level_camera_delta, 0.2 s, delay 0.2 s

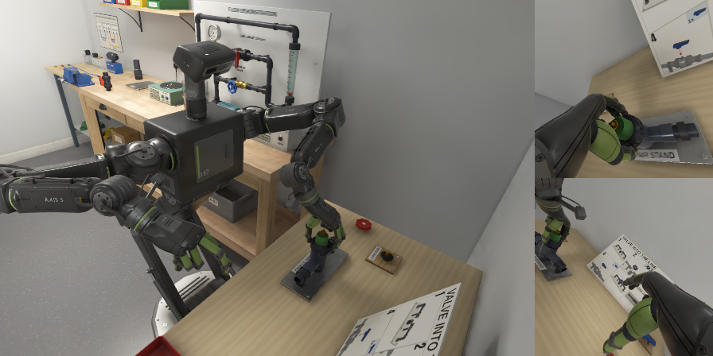R -110 490 449, 33 94 -10, 90 -35 -27, 96, tips 15 -12 123, 24 105 124, 6 106 125, -10 40 66, -21 39 59. L 190 604 662, -1 100 0, -96 -1 29, 53, tips 14 -12 124, 24 -80 125, 6 -79 125, -10 -42 56, -22 -41 51. Base. Camera 713, 3 51 86, 100 -5 0

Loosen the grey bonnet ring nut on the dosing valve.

R500500500500500500500t500500500i499500500m500500500r500500500l500500500 L499500499500399499485t506481497i499509499m500509498r500500500l500500500 B500500500
